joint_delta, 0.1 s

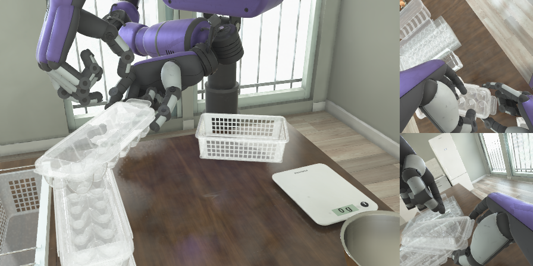R joints 65 -21 -83 71 -8 -115 165, 794 244 186, 83 23 -50, 27 -96 0, 60, tips 27 24 218, 26 142 219, 11 79 110, -18 75 98, -39 73 89. L joints 96 19 -78 58 84 -102 6, 851 241 286, -51 34 -79, -67 42 61, 31, tips 27 -42 202, 28 -122 204, 11 -77 130, -17 -70 116, -37 -69 104. Torso joints 416. Camera 1415 884 590, -73 -52 -45, -58 82 -1

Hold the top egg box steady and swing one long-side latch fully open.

R500500500500500499500485t502535495i503465495m500500500r499500500l501499500 L502472493470494494412499t500500500i500500500m500500500r500500499l500500499
